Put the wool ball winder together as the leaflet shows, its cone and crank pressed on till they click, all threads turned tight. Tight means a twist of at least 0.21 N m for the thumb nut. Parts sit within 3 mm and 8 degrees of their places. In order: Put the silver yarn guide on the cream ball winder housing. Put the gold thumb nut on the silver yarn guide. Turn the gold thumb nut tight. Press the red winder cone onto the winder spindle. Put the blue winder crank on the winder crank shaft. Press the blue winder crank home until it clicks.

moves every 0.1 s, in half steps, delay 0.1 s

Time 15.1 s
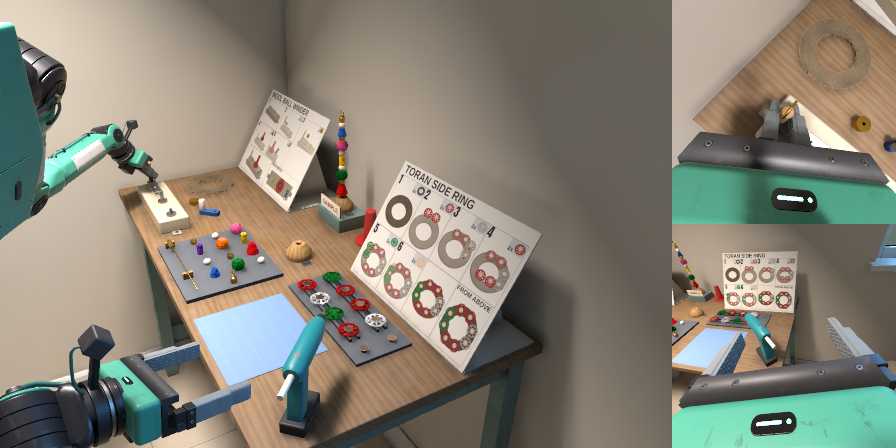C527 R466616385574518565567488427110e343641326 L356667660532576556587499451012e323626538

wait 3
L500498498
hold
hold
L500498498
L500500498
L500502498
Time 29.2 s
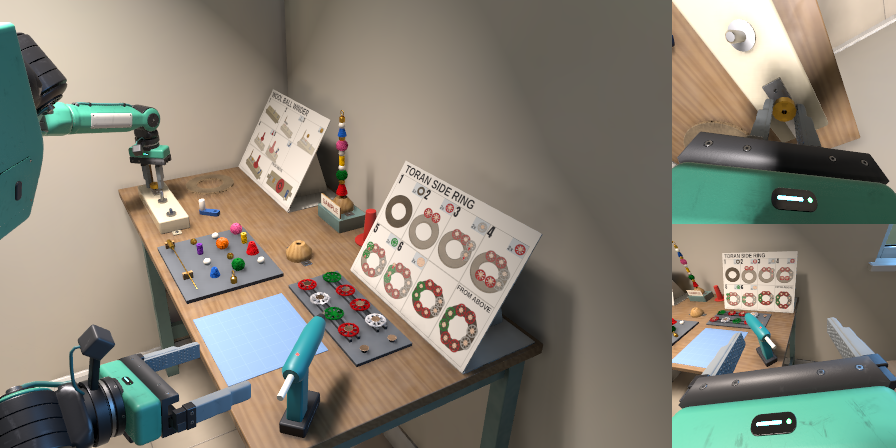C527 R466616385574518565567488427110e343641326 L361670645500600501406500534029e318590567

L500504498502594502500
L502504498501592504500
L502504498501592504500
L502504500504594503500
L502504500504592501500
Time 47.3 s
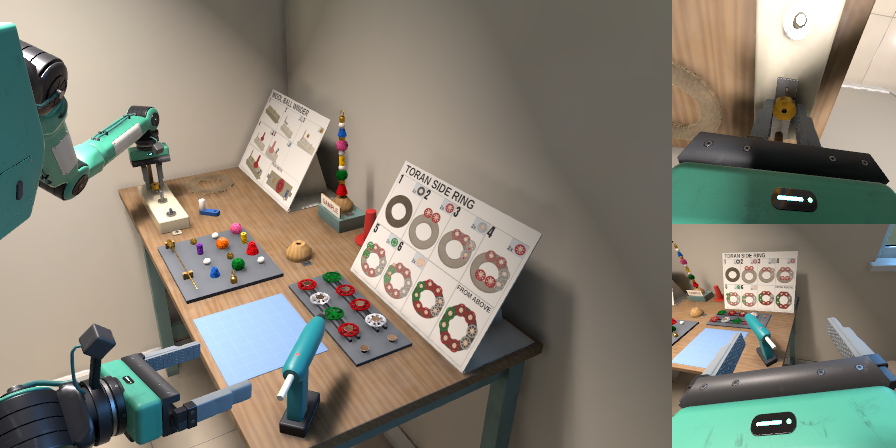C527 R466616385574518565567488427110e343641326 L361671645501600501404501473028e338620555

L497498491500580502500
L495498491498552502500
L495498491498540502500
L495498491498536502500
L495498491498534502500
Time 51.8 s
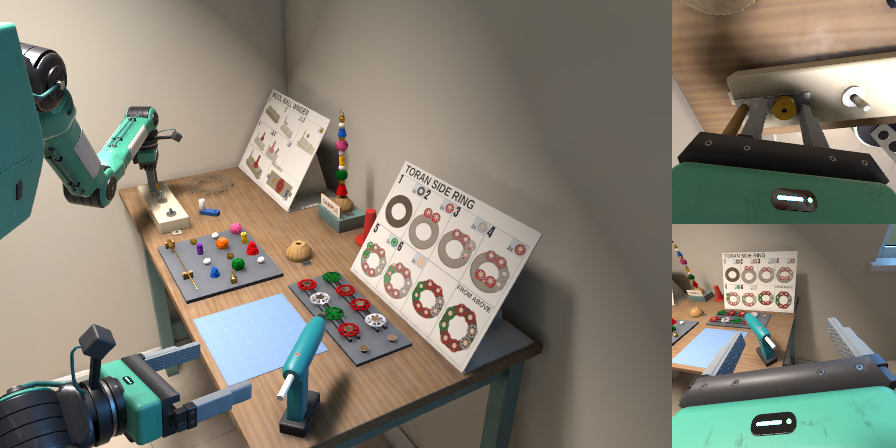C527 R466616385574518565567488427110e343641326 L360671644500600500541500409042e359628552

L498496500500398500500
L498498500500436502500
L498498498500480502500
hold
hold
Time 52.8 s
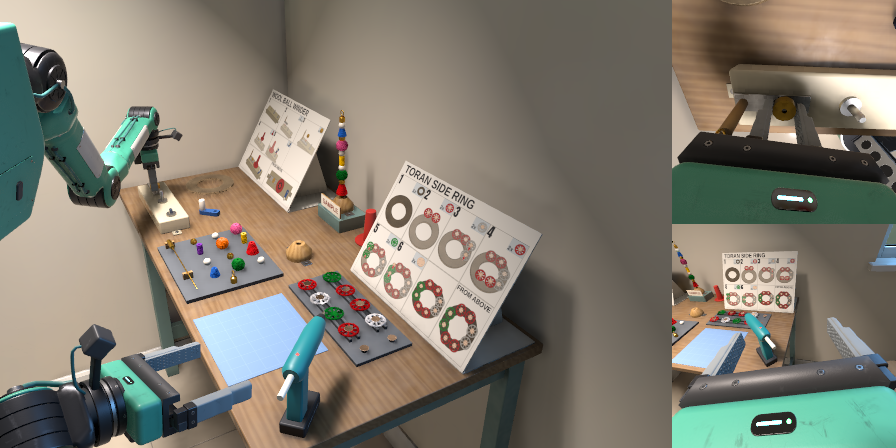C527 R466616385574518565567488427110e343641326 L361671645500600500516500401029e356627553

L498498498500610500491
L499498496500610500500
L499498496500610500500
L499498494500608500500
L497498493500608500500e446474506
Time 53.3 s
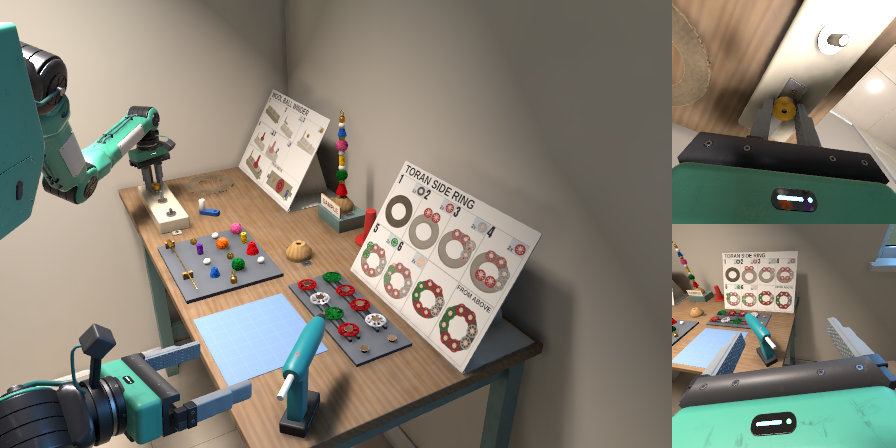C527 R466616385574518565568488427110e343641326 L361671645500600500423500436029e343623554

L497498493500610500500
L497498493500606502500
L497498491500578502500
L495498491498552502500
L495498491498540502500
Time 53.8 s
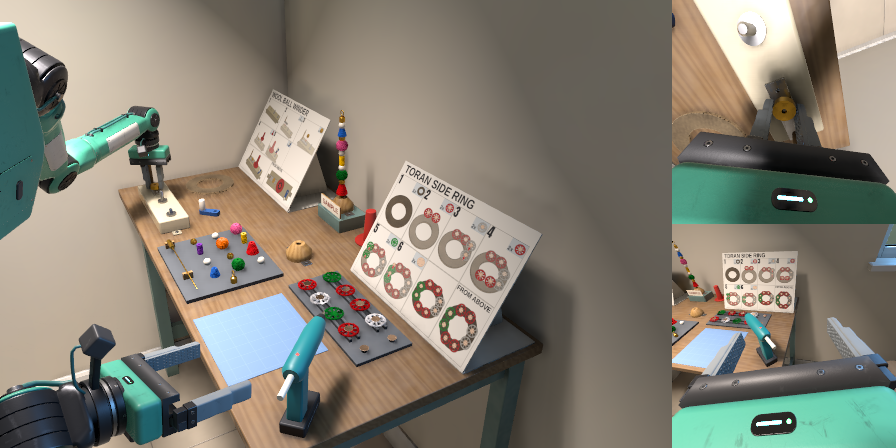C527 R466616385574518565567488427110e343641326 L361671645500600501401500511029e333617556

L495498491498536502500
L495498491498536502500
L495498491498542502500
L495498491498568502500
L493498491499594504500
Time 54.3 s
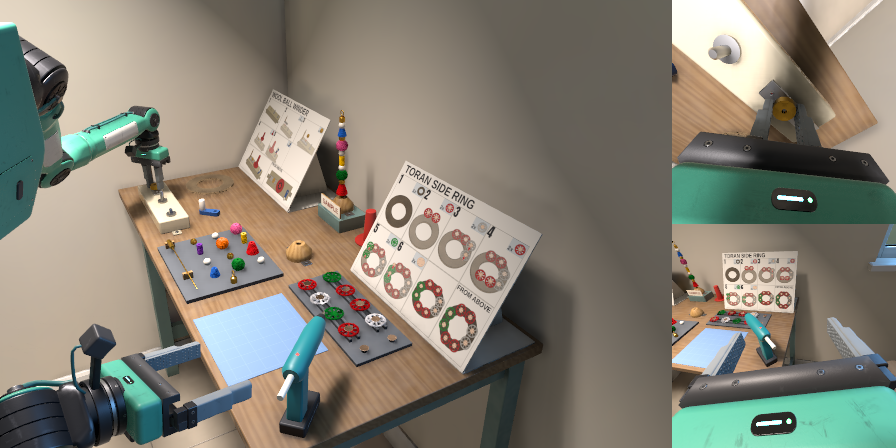C527 R466616385574518565567488427110e343641326 L361671645501600501415500553029e329613557

L493498493499606504500
L493498493499608504500
L493498493499608504500
L493498493500602502513
L493498495500568502500
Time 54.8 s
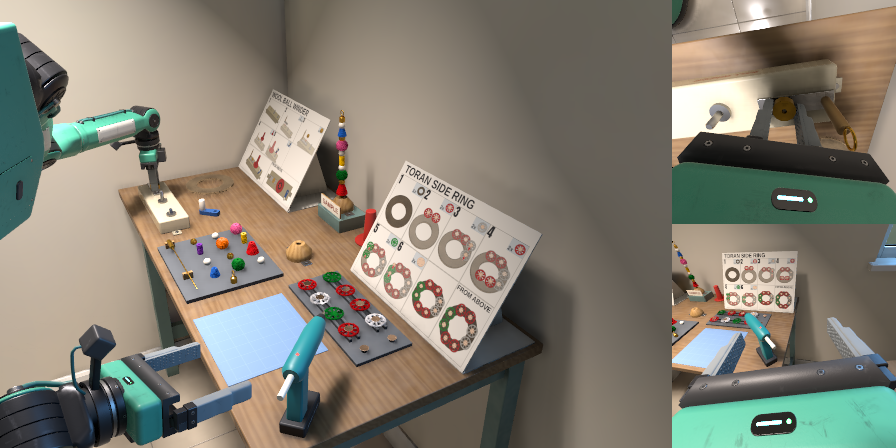C527 R466616385574518565567488427110e343641326 L361671645501600500499500600037e323605560

hold
L500496500500466500500
L500498500500414500500
L500498500500394500500
L498498498500390500500
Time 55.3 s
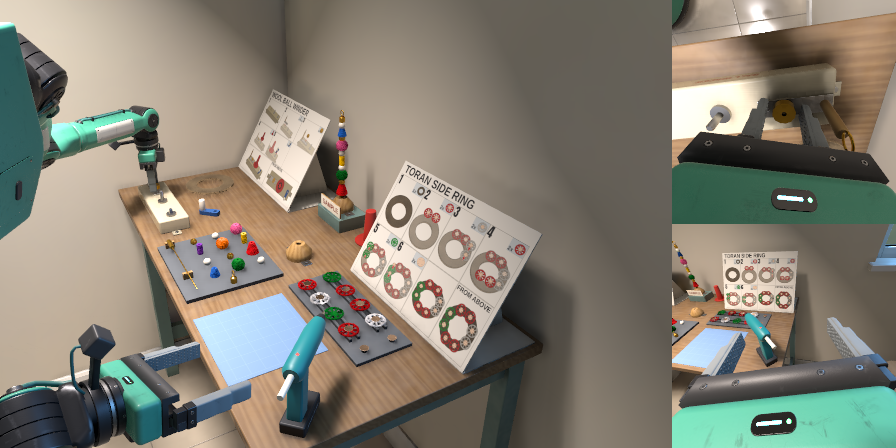C527 R466616385574518565567488427110e343641326 L361671645500600500459500591042e325608559

L498498498500390500500
L498498498500390498500
L500498498500390498500
L498498498500392500500
L498498498498390500500
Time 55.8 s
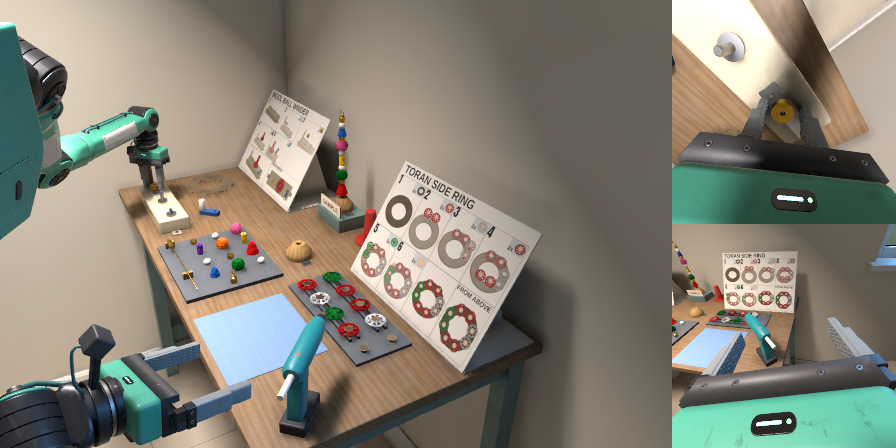C527 R466616385574518565567488427110e343641326 L361671644500600501401500511042e332616556

L498498500498390500500
L498498500500390500500
L500496498500398500500
L500496498500436500500
hold
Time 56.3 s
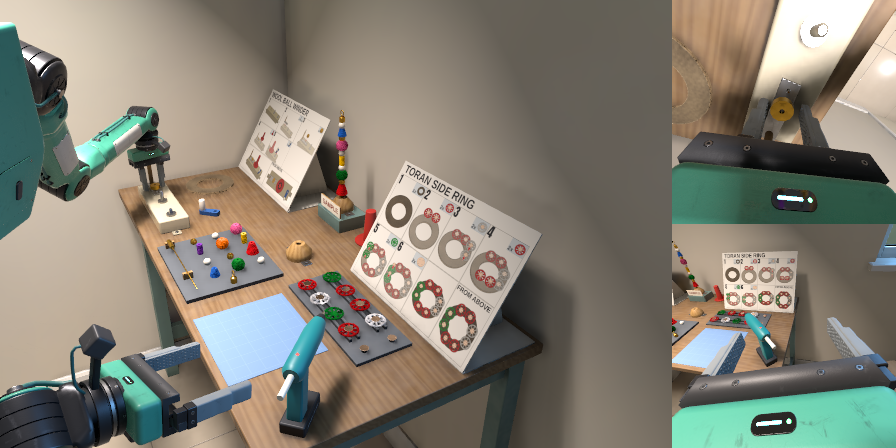C527 R466616385574518565567488427110e343641326 L361671644500600500430500429042e342622554

hold
hold
L498498498502538500460
L498498498502578500460
L496498497500590502469
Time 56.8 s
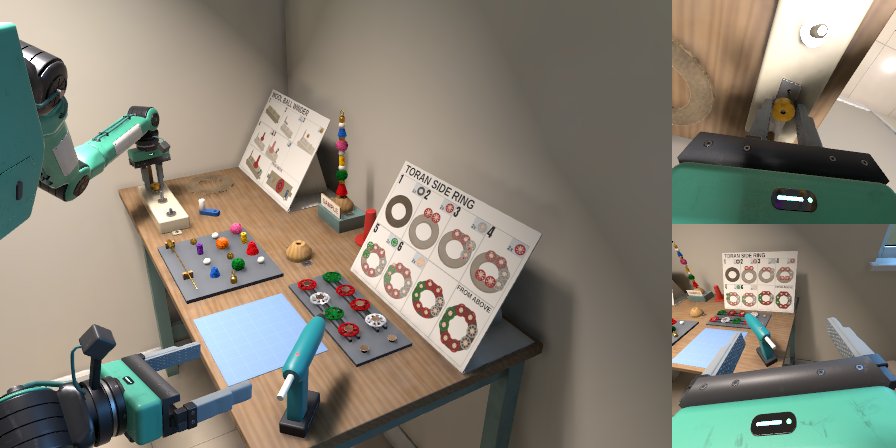C527 R466616385574518565567488427110e343641326 L361671645500600501413500450028e339621554

L494498497500592502500
L496498497500592502500
L496498497500592502500
L496498497500594502500
L494498497500586502500
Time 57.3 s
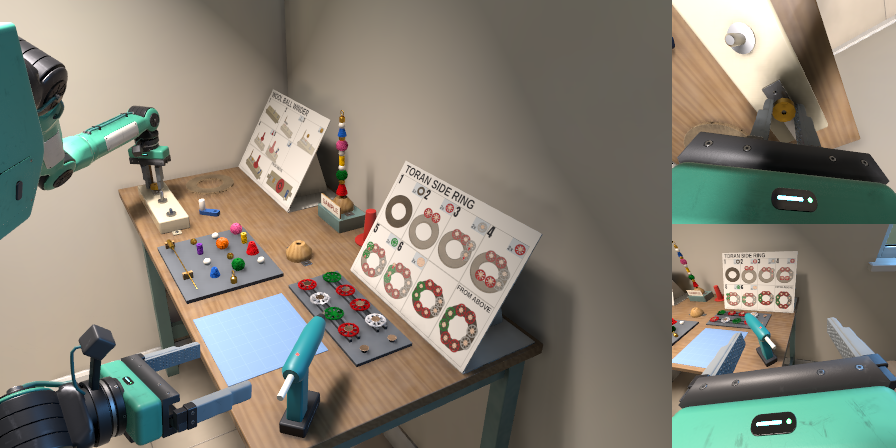C527 R466616385574518565567488427110e343641326 L361671645501600500406500534028e330614557

L494498497500556502500
hold
hold
hold
L496498497500502500515
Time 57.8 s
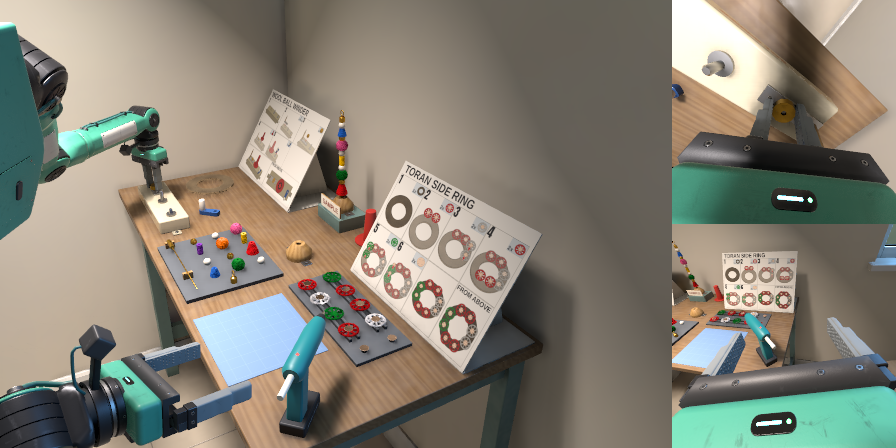C527 R466616385574518565567488427110e343641326 L361671645500600500416500555029e328612558

hold
L498498500
L500498500502502500500
L500488498502508500500
L501470496500516500500
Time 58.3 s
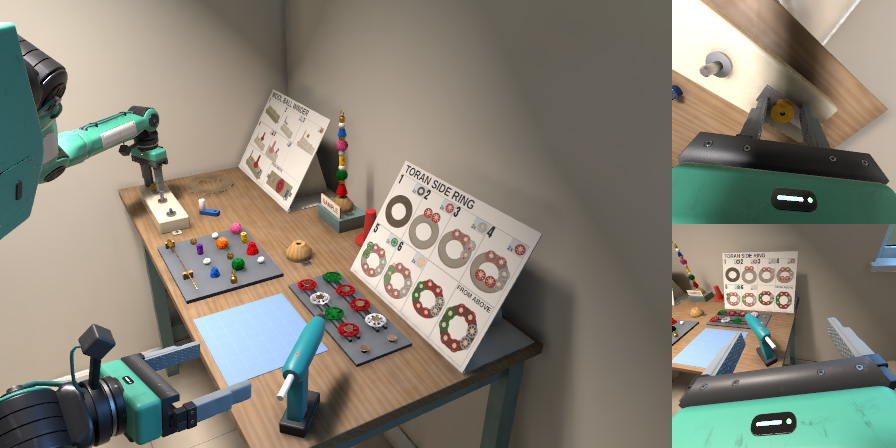C527 R466616385574518565567488427110e343641326 L361670645500600500418500557044e328612558

L501456496500532500500
L503452496500554500500
L507454497500568500500
L511456496500572500500
L513460492500572502500
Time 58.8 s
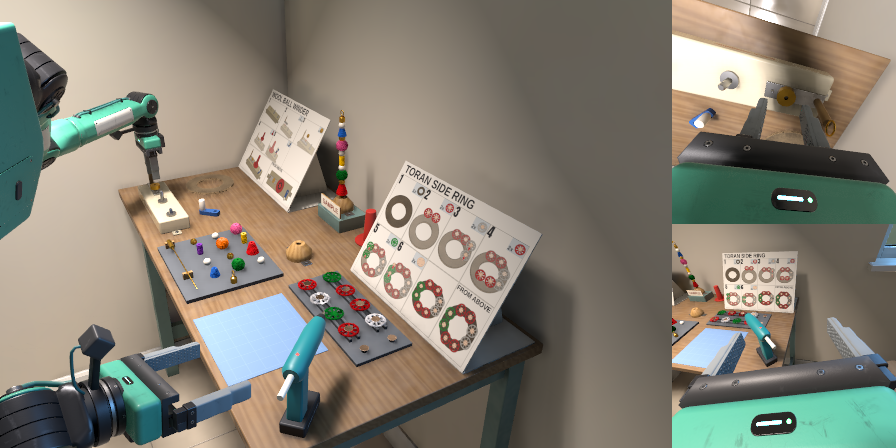C527 R466616385574518565567488427110e343641326 L362658644500600500457500590044e322605560

L516462490500574502500
L520464491500574500500
L522468489500574500500
L526472488500574500500
L528476488500574500500
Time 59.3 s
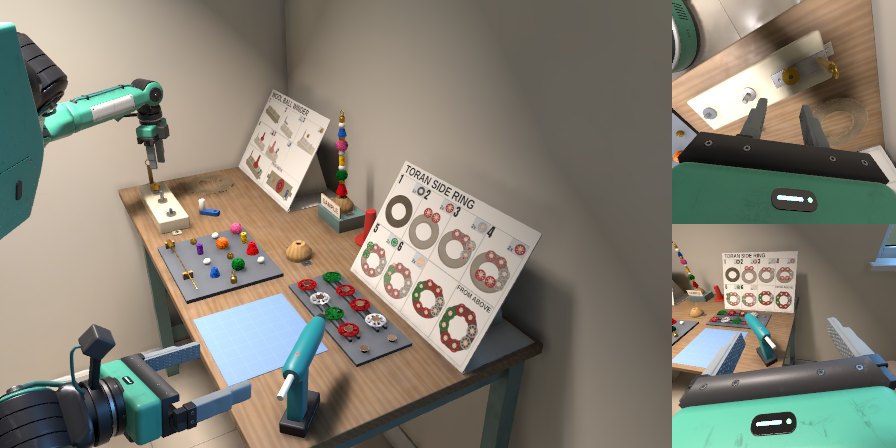C527 R466616385574518565567488427110e343641326 L368649642499600500526500597044e318596563

L530478486500574500500e501488508
L530480486500574500500e512508504
L533482485500574500500e511502506
L535484485500572500500
L535488485500574500500e506486511
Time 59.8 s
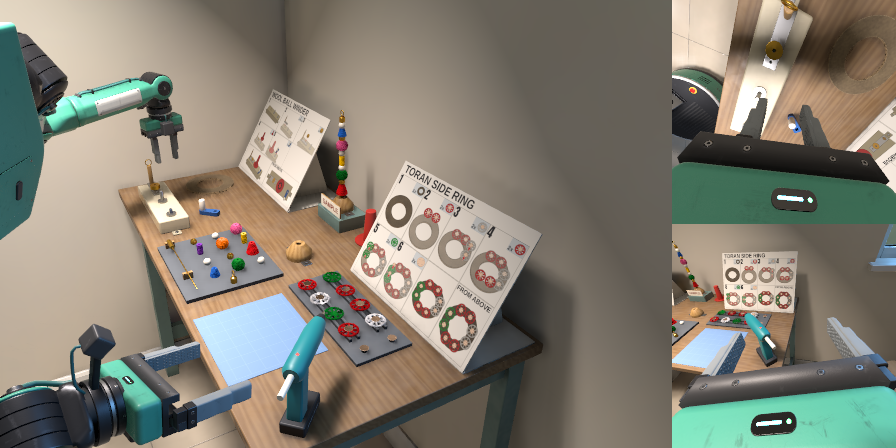C527 R466616385574518565567488427110e343641326 L377645638500600500583500556044e319594566

L535490485500574500500e515506506
L539492484500574500500e515504508
L539494484500572500500
L552498477506566499506
L578504463517556496500e512516498
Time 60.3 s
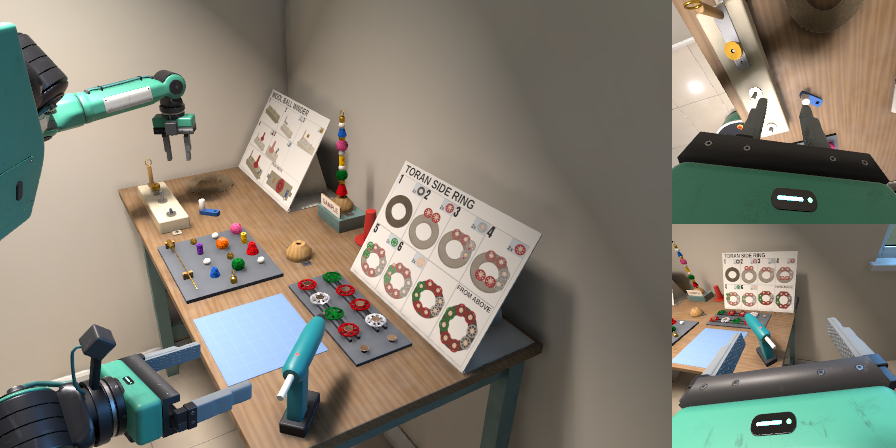C527 R466616385574518565567488427110e343641326 L389644634500600502600500490050e322593568

L596510454523540495506e522542487
L605512449525530494500e526536492
L607512447524526491506e526522502
L607510447522522491500e529514506
L605510445520520491504e537512510
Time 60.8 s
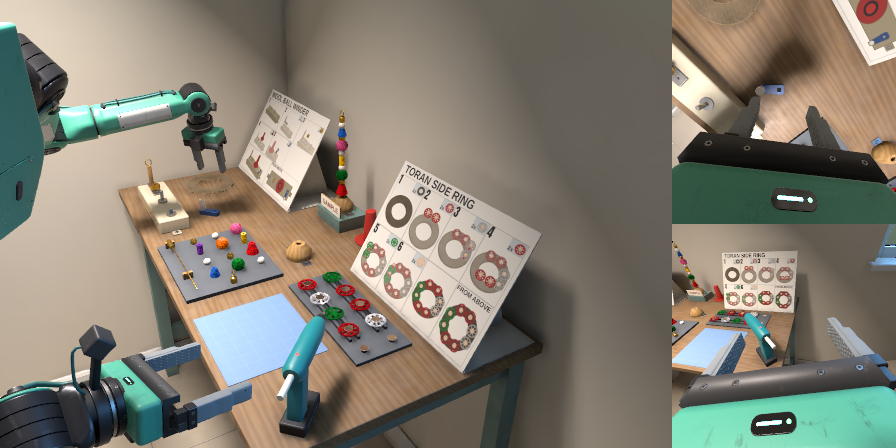C527 R466616385574518565567488427110e343641326 L418648620509597523592501461062e329600568

L606510443518520491500
L607510445518520489505
L610510444518520489500
L608512443516520488505e559512513
L607512445514520488500e563514509
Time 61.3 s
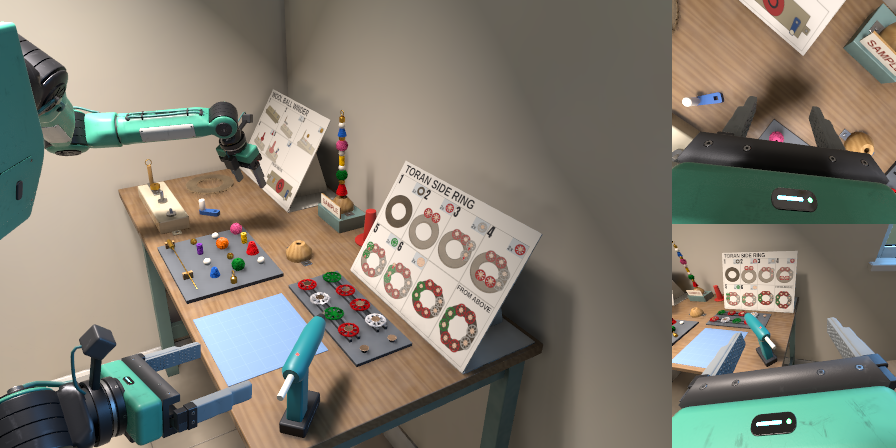C527 R466617385574518565567488427110e343641326 L448651605523590536583501444076e344602572

L607512445514520486500e568514508
L609512446516520486500e570516504
L609514448514518486500e575522497
L609514450514520486500e574528489
L608516452515522484503e572534478
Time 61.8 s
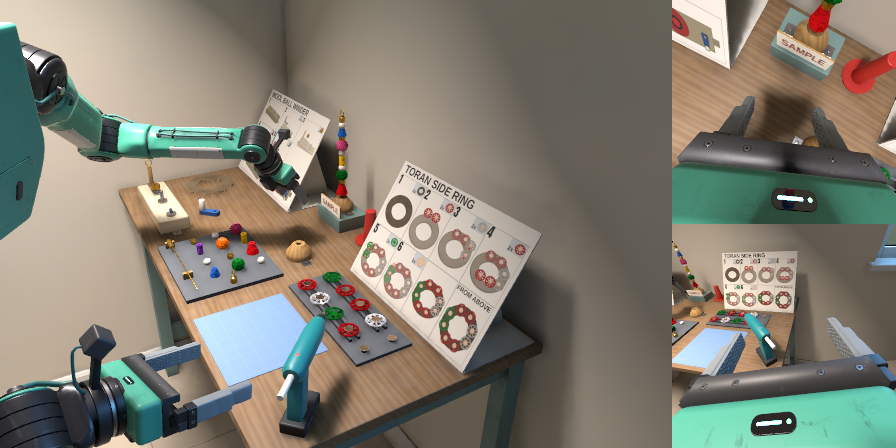C527 R466616385574518565567488427110e343641326 L479656590541581542571501429076e364607572

L612518452513522482500e573540469
L612520454513522482500e572542464
L607522457513522482500e569542460
L592520467513520482500
L568516478508516485500
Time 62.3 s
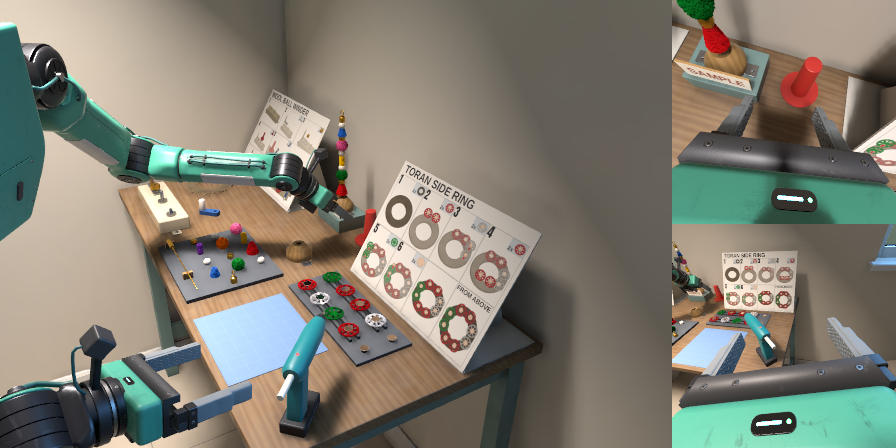C527 R466616385574518565567488427110e343641326 L509662579561567541555501416079e382618563

L538508488505510491500
L513502494
hold
hold
hold
hold
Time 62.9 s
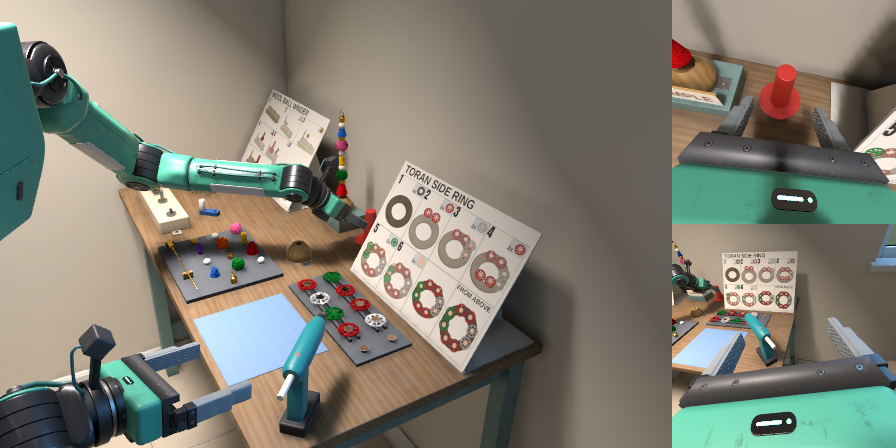C527 R466616385574518565567488427110e343641326 L514663577566564540551501414079e385619560

hold
L496498501
hold
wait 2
L517508511
L535520523
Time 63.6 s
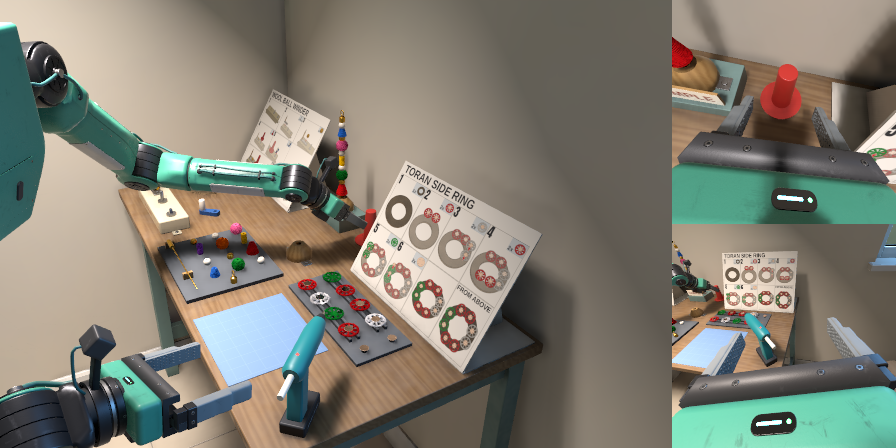C527 R466616385574518565567488427110e343641326 L514664578566564540551501414079e387619560

L544532529498500500500
L546538527
L539534524
L530526519
L515514508
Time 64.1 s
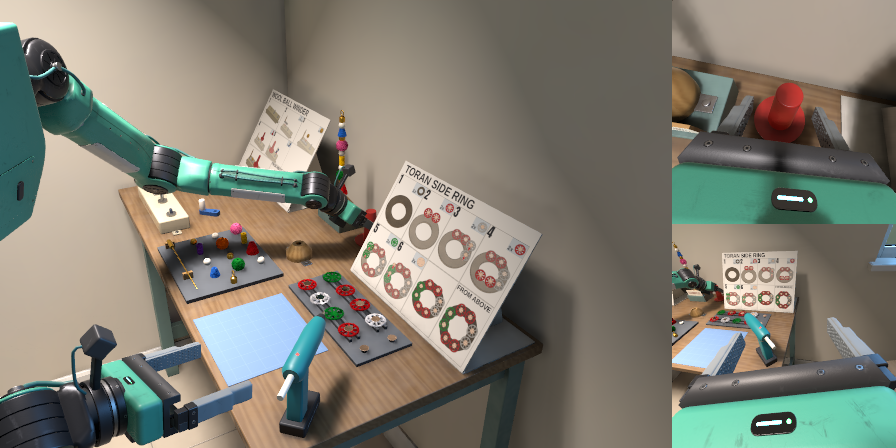C527 R466617385574518565567488427110e343641326 L526673585566564539551500414079e400619555

hold
hold
L498496500500500498460
L498498500500500500460
L498498498500500500460
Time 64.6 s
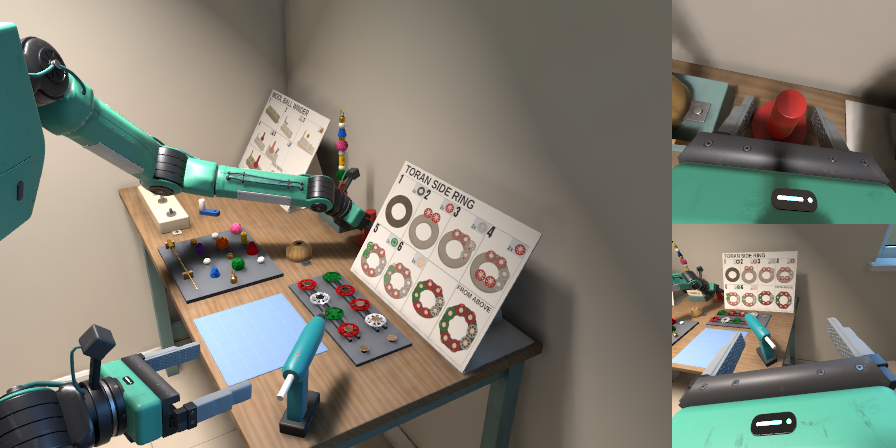C527 R466616385574518565567488427110e343641326 L527675586566564539551500414055e401619554

L498496498500500500460e503506492
L498496498500500500490
L498496500500500500490
L498492500500500498490
L498476498
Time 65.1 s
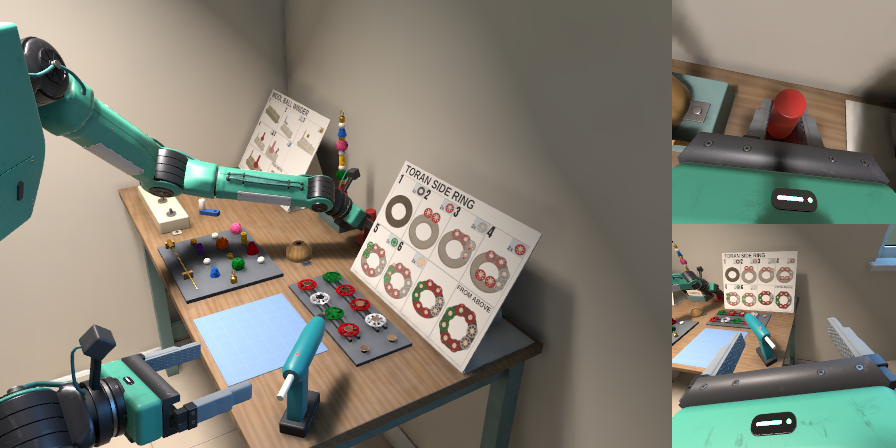C527 R466616385574518565567488427110e343641326 L528675586566564539551500414034e401620554

L498458498
L498450500
L496456499
L496472499
hold
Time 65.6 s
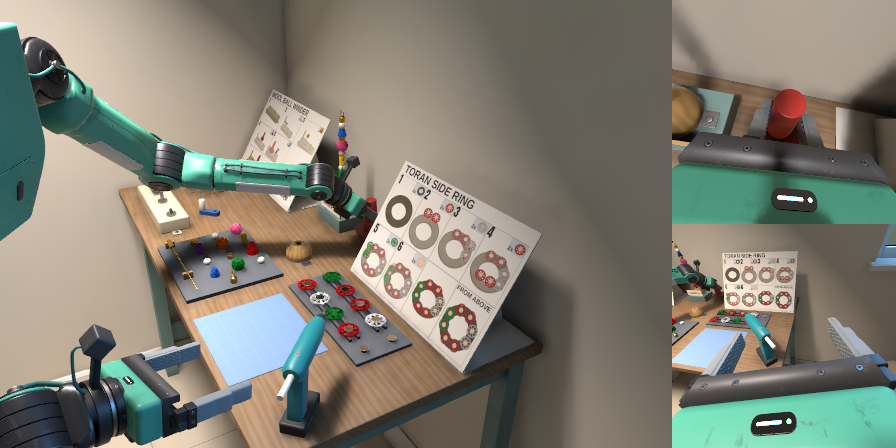C527 R466616385574518565567488427110e343641326 L527665586566564539551499414034e399617558

hold
hold
hold
L499496496
hold
hold
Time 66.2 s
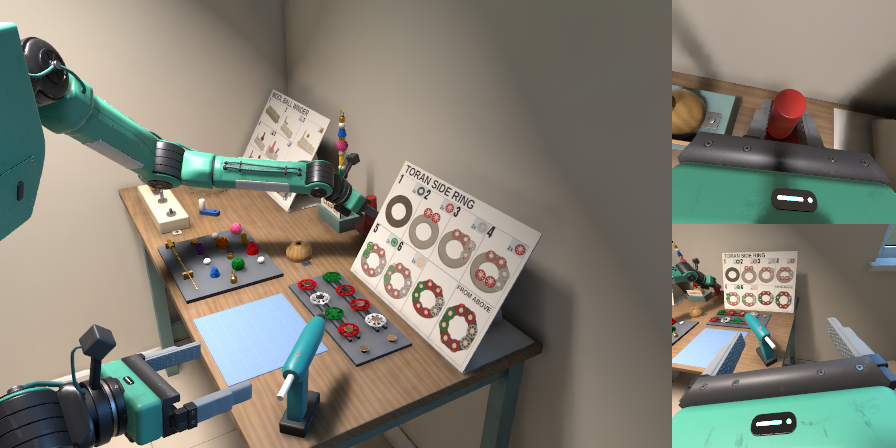C527 R466616385574518565567488427110e343641326 L528665586566564539551499414034e399617558

hold
L477482491502494500500
L454464483500486500500
L426448479500476500500e448514506
L406438478500470500500e439514505
L393436482500468500500e434510508
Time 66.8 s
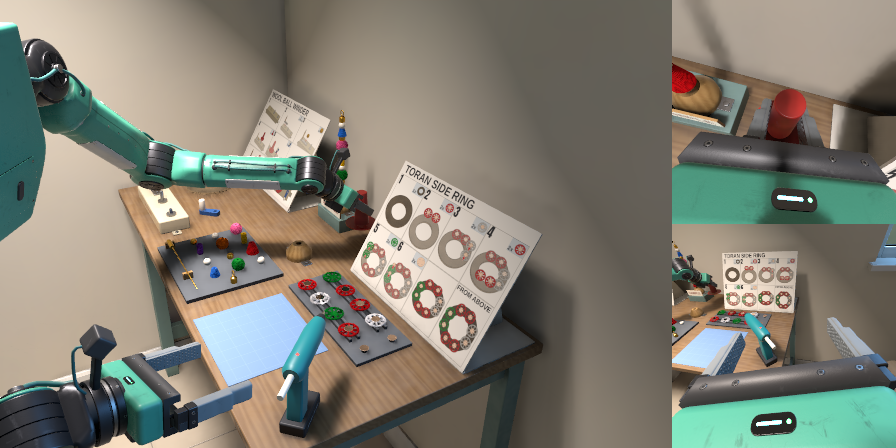C527 R466616385574518565568488427110e343641326 L516657582561564547562500421034e387619560

L388438489502466500500e436504509
L383444499502464500500e436502509
L380448506500464500500e436500507
L377454514500466500500e433500504
L376458520500466502500e433500500
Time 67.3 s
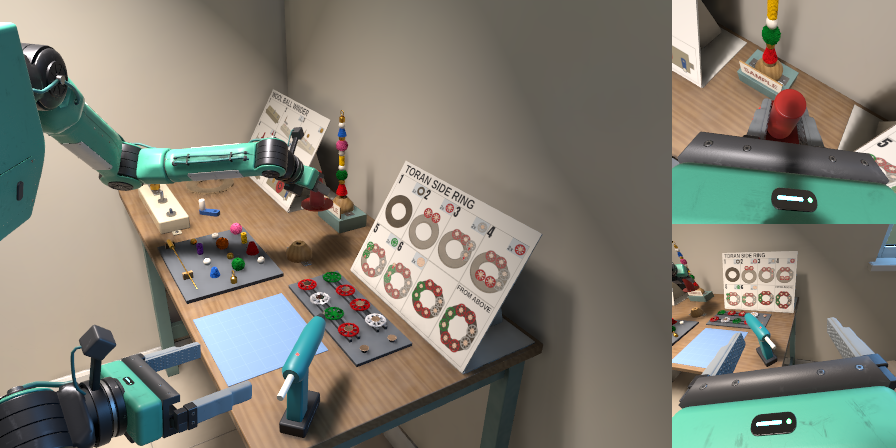C527 R466616385574518565568488427110e343641326 L485642581544564564583499444034e368619562

L375464526500464502500e432500496
L374468530502464500500e428500491
L374474534502466500500e425500487
L373480538500466502500e426500481
L372486542500464502500e427500477
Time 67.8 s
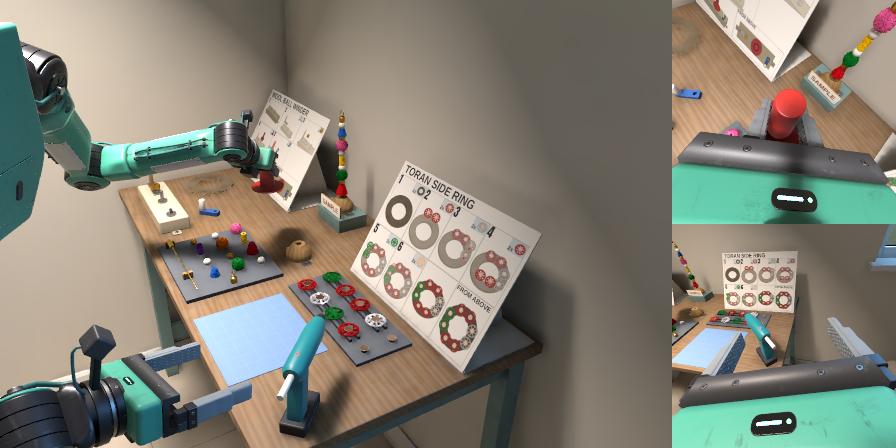C527 R466616385574518565568488427110e343641326 L451634590522564574596499472034e347619559

L372490544502464500500e428502471
L372496546502464500500
L374502546500464500500
L376510546500464500500
L377518548502464502500
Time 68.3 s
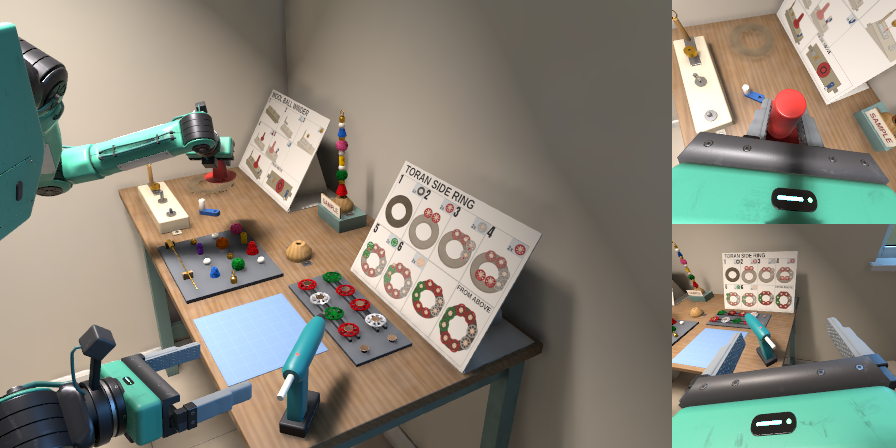C527 R466616385574518565568488427110e343641326 L417633602497564577600499505034e328619550

L380524547502462502500
L382532545500462500500e460508456
L389540542500462500500e470512455
L395546537502464500500e479512463
L421540527502472500500
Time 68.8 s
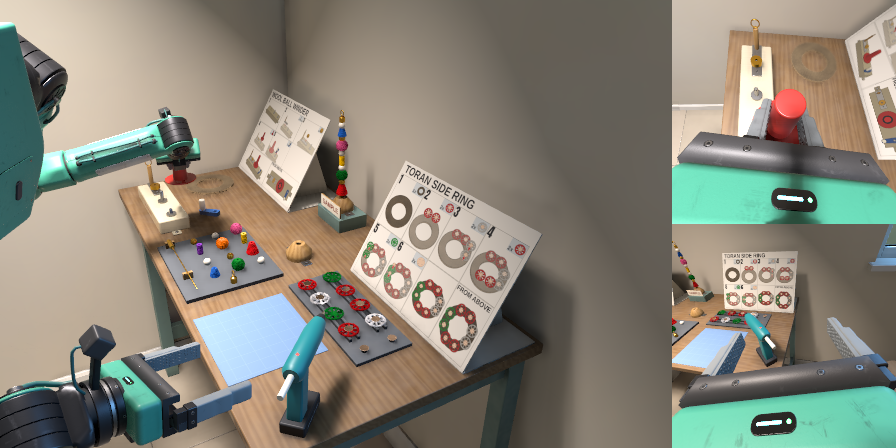C527 R466616385574518565567488427110e343641326 L386642615470564571592500539034e317621539

L445530516500480500500
L473514506500488500500
L492504501
hold
hold
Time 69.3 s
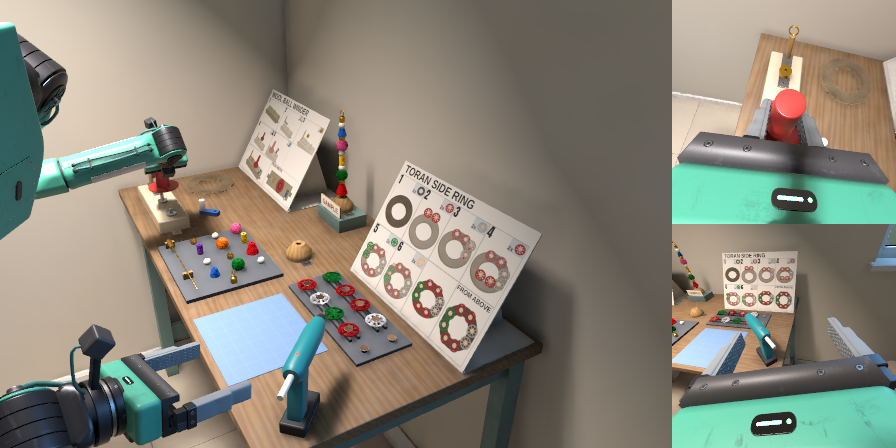C527 R466616385574518565567488427110e343641326 L376648618461563567586500551034e317622537

L490504515
L479512533
L471518546
L471520548
L479522533
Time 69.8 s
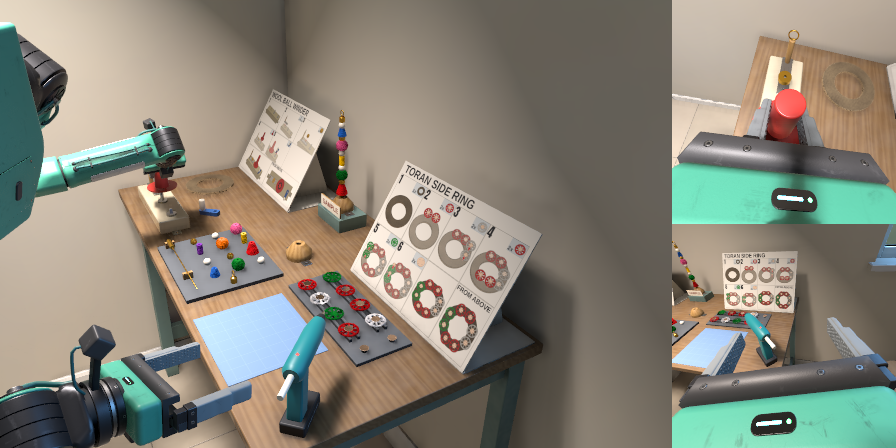C527 R466616385574518565567488427110e343641326 L372651626461564567586500551034e316620539

L490520513
L496512501
hold
hold
L498500498
